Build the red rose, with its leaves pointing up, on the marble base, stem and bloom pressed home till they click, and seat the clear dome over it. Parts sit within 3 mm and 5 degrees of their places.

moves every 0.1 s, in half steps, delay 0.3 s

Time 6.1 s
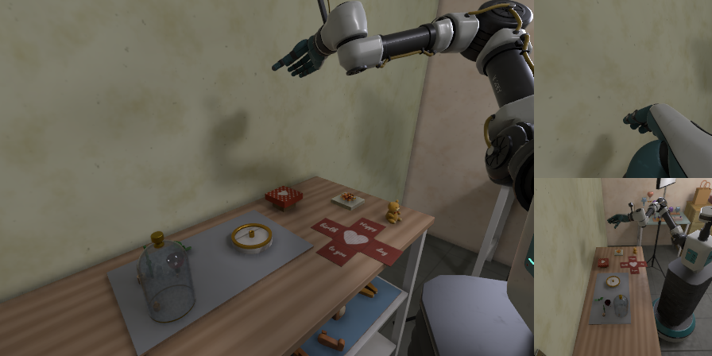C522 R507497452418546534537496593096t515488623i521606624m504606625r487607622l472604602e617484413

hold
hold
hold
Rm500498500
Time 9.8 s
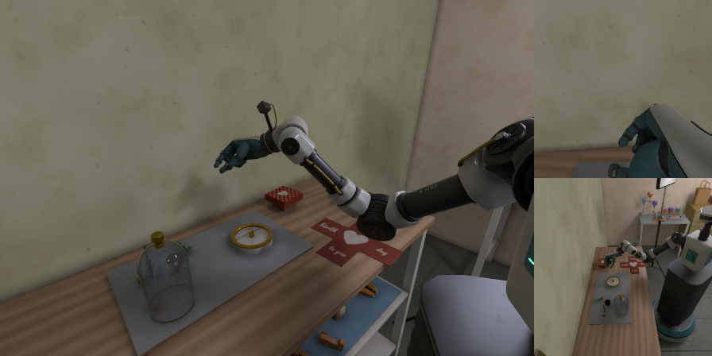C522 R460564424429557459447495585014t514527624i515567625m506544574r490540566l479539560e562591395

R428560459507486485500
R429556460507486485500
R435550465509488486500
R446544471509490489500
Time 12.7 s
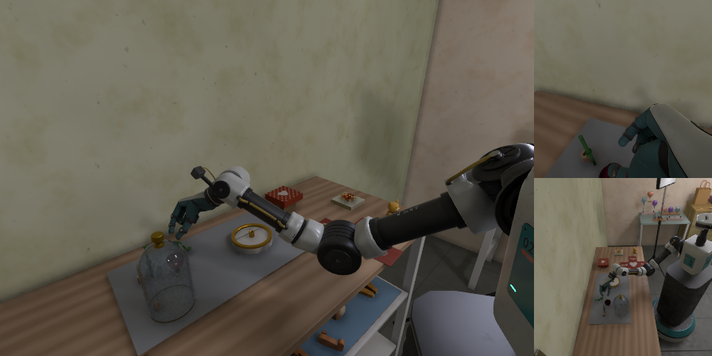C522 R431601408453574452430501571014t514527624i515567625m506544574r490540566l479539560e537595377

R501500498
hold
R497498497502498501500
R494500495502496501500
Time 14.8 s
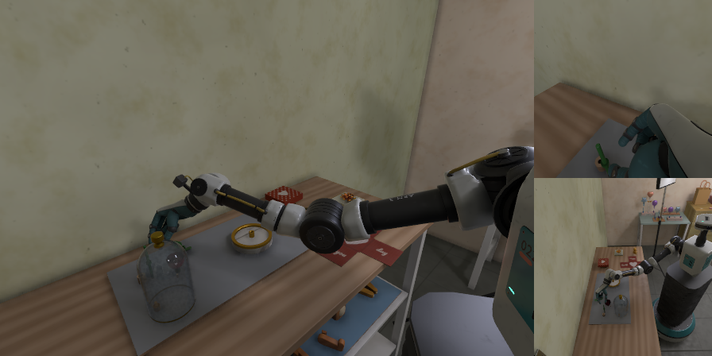C522 R417607402462574445418500557014t514527624i515567625m506544574r490540566l479539560e527579377

R492516481
R496512486
hold
hold
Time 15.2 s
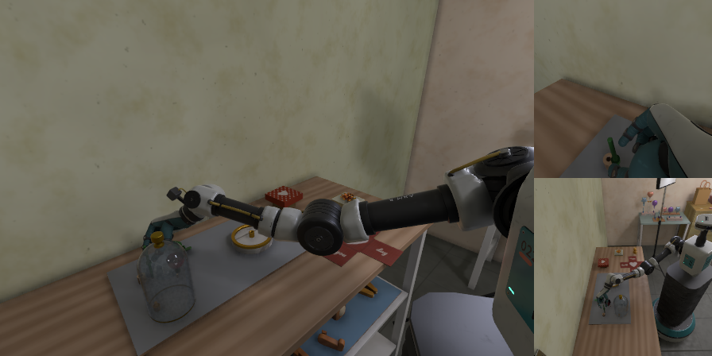C522 R414613398462574445418500557014t514527624i515567625m506544574r490540566l479539560e525578374

hold
Rt500506500i500495500
hold
Rt500506500i500494500
Rt501505500i501494500
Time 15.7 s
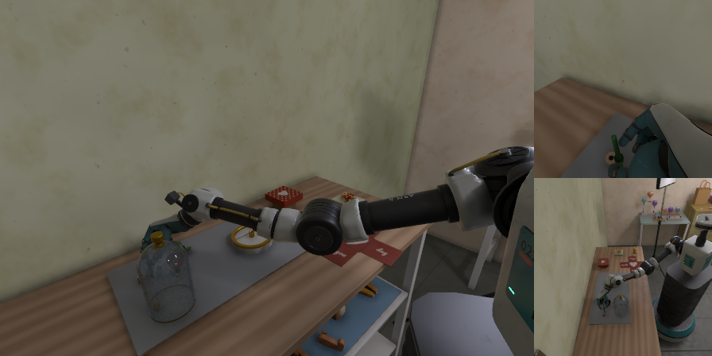C522 R414614397462574445418500557012t515527625i515566626m506544574r490540566l479539560e525577373

Rt501505500i501494500
Rt500505500i501494500
Rt500505500i501494500
Rt500505500i501494500
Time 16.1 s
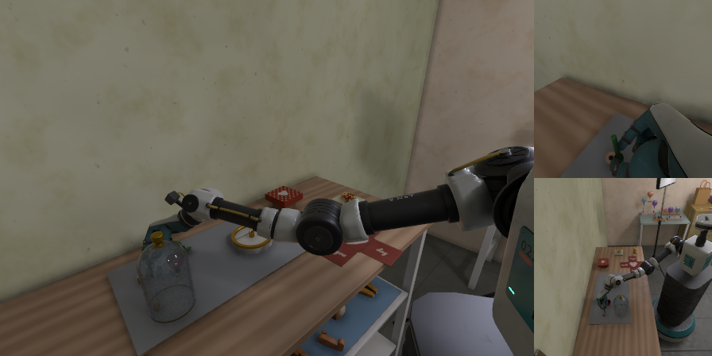C522 R414614397462574445418500557001t515535625i516559626m506544574r490540566l479539560e525577373

Rt500503499i500496499
Rt501507497i501492497m500500498r500501498l500500498
Rt501512495i502489495m500500497r500500497l501500497
Ri502489495m500500497
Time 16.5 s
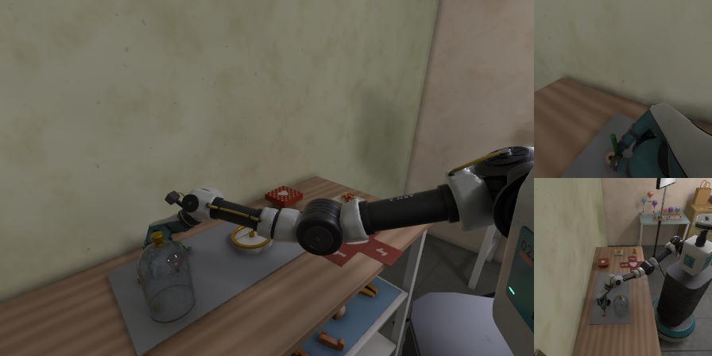C522 R414614397462574445418500557000t515537625i516555627m506544574r490540566l479539560e525577373

R503490497t501513496i502488496m500500497r500500497l501501497
R504478495m500500497r500500497
R504458495500502500500m500500497l500500498
R504434495500504500500i502487495m500500497r500500497l500500498
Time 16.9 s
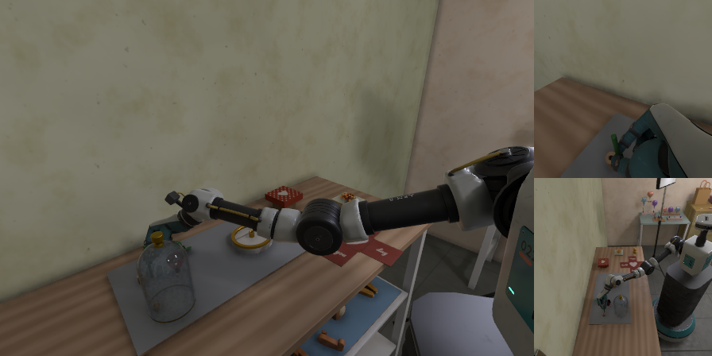C522 R414614397462574445418500557000t515538624i516555626m506544571r490540563l479539557e525577373

R513420503500510500500
R535418514500518500500m500500497r500501497l500501498
R562438528500522500500
R585466541500524500500m500500497r500501498l500501498
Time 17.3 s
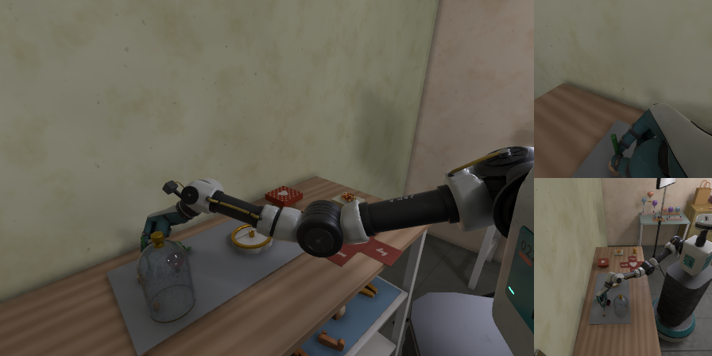C522 R414602397460574447420500560000t515538624i517554626m506544567r490540560l479540554e526579373

R599490550500524500500
R603498554500522500500
R603498554500522500500t502512496i502488496m500501499r499501499l500501499
R602498552500522500500
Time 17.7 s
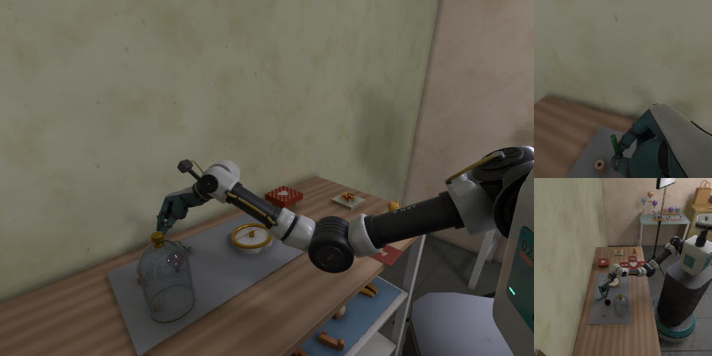C522 R430595406451574455432499573000t515538624i517554626m506544564r490541557l478541552e535593375

R603498551500524500500
R603498551498522499500i501488495r500502499
R602498552498522499500
R604498556500522500500
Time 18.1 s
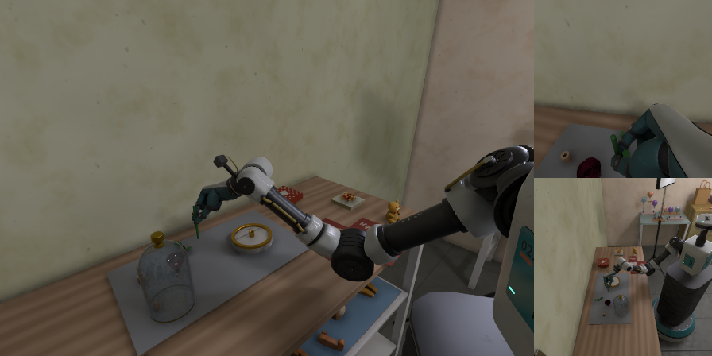C522 R450595417444574463445499583000t515538624i517554626m506545563r490542556l478542551e551605383

R602498552500524500500
R600498551500522500500
R580506537501522498500
R546522520501522498500
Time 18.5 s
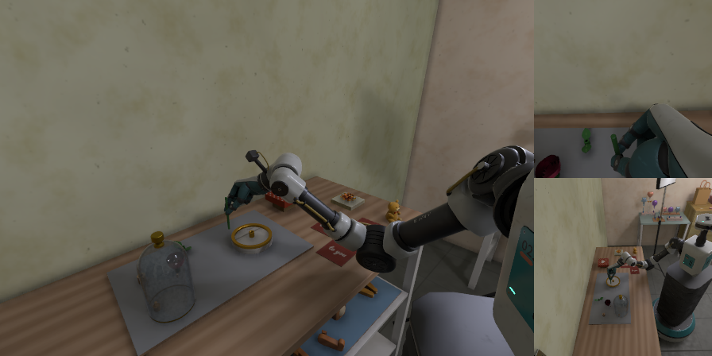C522 R471595429438574473459500591000t515538624i516554626m506545563r490543556l478542551e572608396

R517532504500518500500
R504532498
R501520498
R501510498
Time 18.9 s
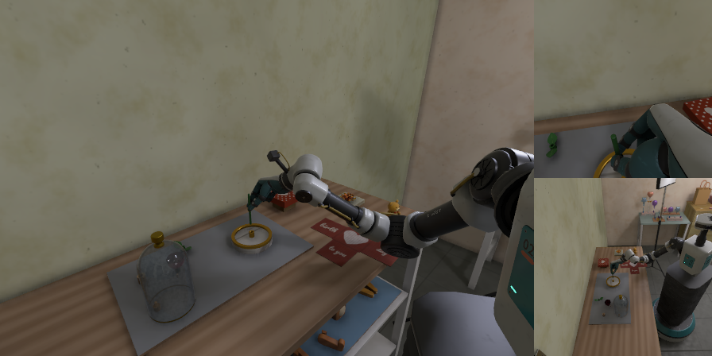C522 R482599435435574482473499596000t515538624i516554626m506545563r490543556l478542551e586609401

hold
hold
hold
R500500497
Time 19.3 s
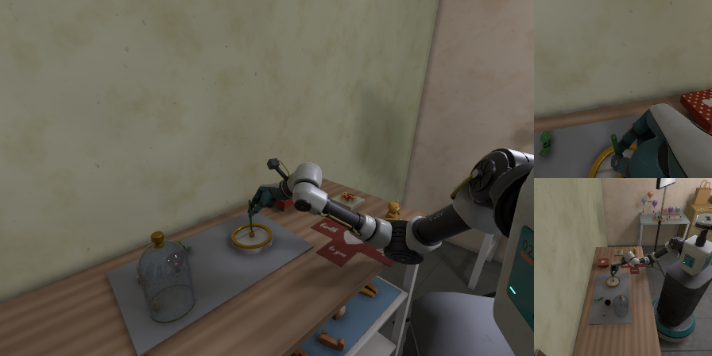C522 R482602435435574483474499597000t515538624i516554626m506545563r490543556l478542551e587610400

R500504497498500499500
R501508498
R501510498
R501512498
R501510498
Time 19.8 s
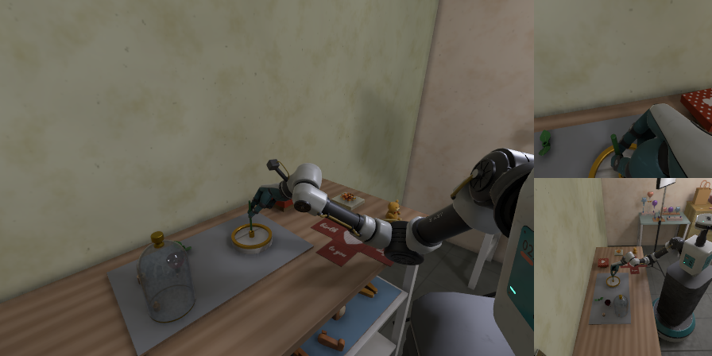C522 R482603435435574483474500597000t515538624i516554626m506545563r490543556l478542551e587610399

hold
hold
R501496496
hold
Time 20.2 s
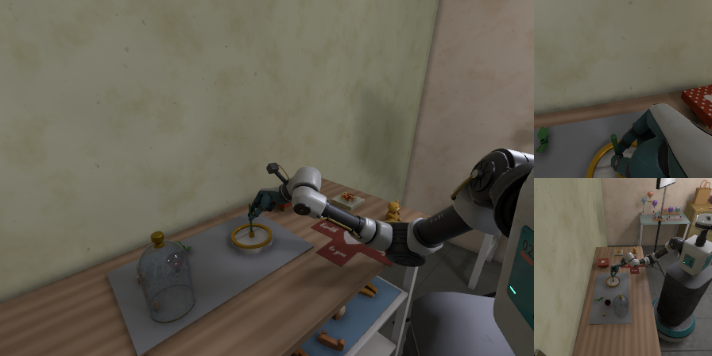C522 R482606435435574482474500597000t515538624i516554626m506545563r490543556l478542551e588611398

hold
R501504498
R501514498
R501526498
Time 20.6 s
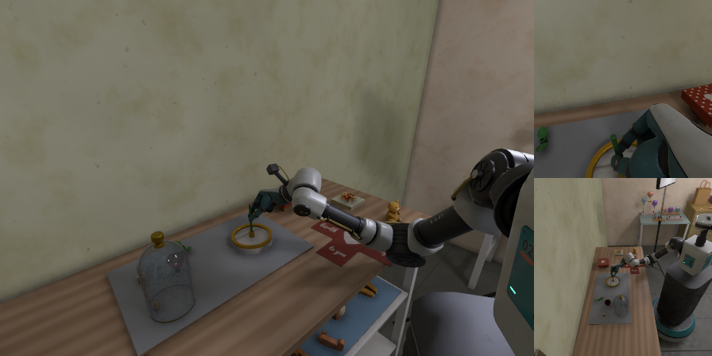C522 R482606435435574483474500597000t515538624i516554626m506545563r490543556l478542551e588611398

R500530497
R503534497
R503538497
R501542498
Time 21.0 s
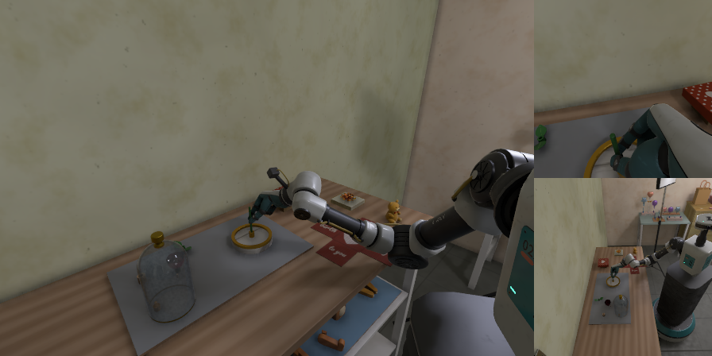C522 R482609435434573483474499597000t517538625i517554626m506545563r490543556l478542551e589612397

R498542499
R498544499
hold
R500536497
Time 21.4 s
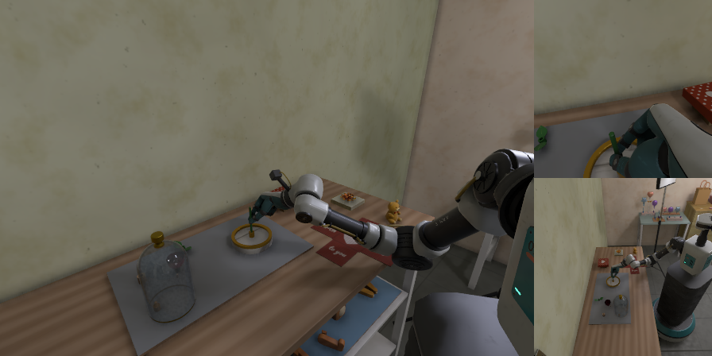C522 R483609435433572484474497596000t518538624i517554625m506545563r490543556l478542551e590612397

R500528497
R498514496
R498502496
R498496496
R500492497
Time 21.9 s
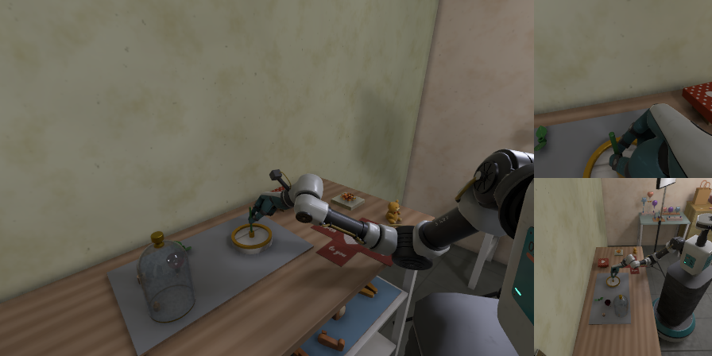C522 R483609435434573483474498597000t518538625i517554625m506545563r490543556l478542551e590612397

R501490496
R501490496
R500490497
hold
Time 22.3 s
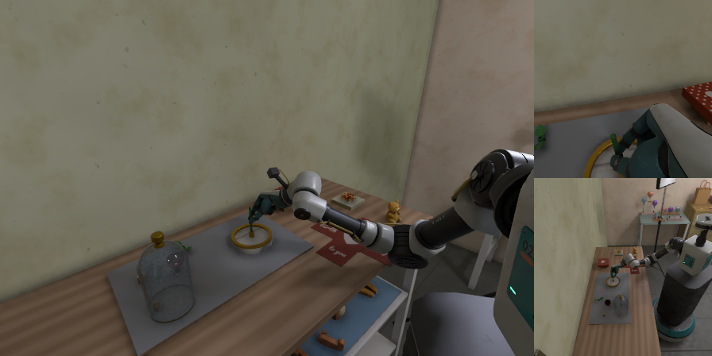C522 R482609435435574483474500597000t516538624i516554626m506545563r490543556l478542551e589611398

hold
R503494497
R503498497t502509497i501491497
Rt501503499i501497499
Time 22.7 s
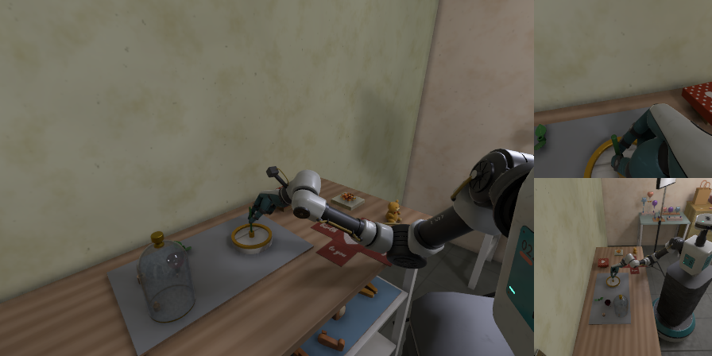C522 R482608435436574482474501597000t515538624i516555626m506545563r490543556l478542551e588611397

Rt500499500i500501500
Rt500497500i500503500
Rt500495500i499505500
Rt500490500i499510499m500500502r500498504l501498503
Rt500493500i499508500m500499507r500499503l501497504
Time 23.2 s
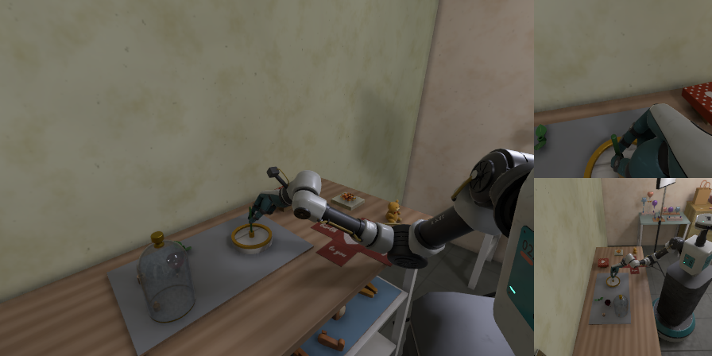C522 R482608435435574483474500597000t515536625i516557626m506545563r490543556l478542551e589611397

Rm500499505r500498507l500499504
Rr500499504l500499503
Rm500499504
Rr500500502l500500502
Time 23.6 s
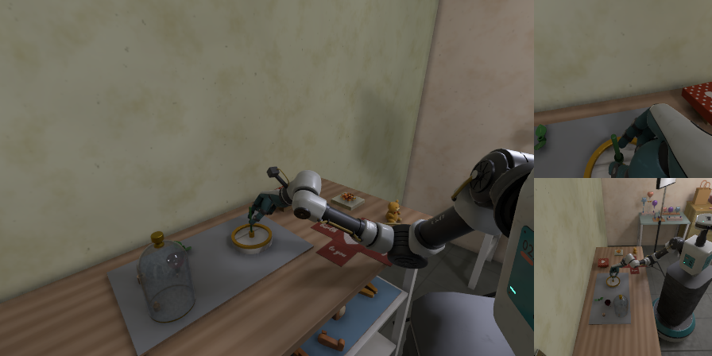C522 R482608435435574483474500597011t515528624i515566626m506544568r490542560l478540554e589611397

R507490498r500500502l501500502
R513482500m500500502r500500502
R516462503501500498500m500501502r500500502l501500502
R509446502503500497500t500495500i500505500
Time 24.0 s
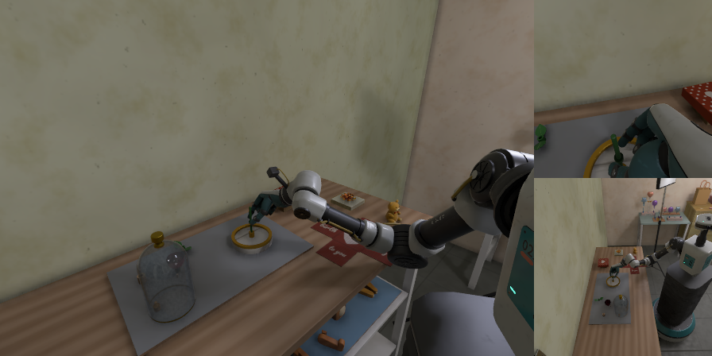C522 R483608435435574482474500597011t515528624i515566626m507543572r490541564l478539557e589611398

R474440497502500494500t500485500i500514500r500499501
R434446490501500493500r500499501l500500501
R407458481501500493500
R398470479504498493500
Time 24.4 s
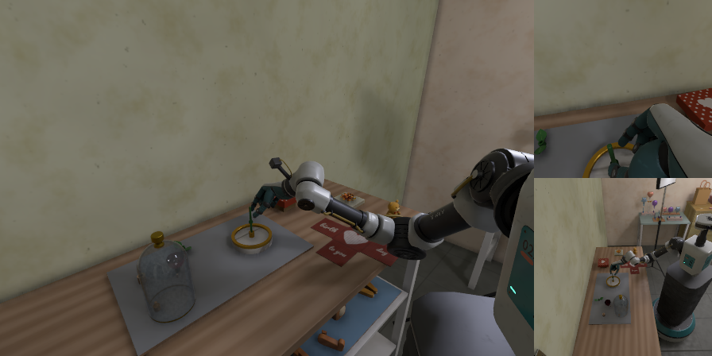C522 R484601436437575483474500597015t515526624i515568626m507543574r490541565l479539559e590608402

R398484479504498493500
R403500480504500493500
R407522481502500494500
R411540482502500494500
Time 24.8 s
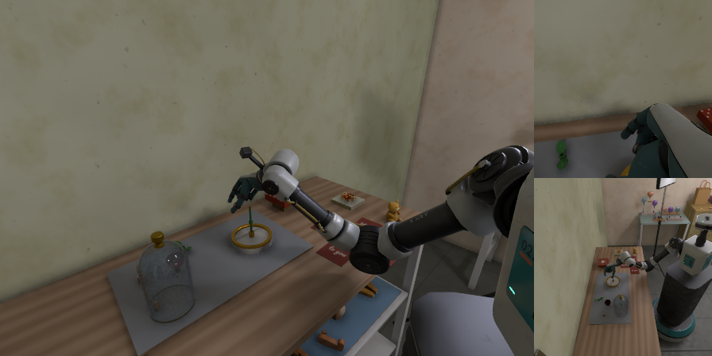C522 R463594433441579483473501596033t515513624i515580626m507544574r490540566l479539560e555605387

R423560484502500494500
R436570486
R449572489503502497500
R459558493503502497500
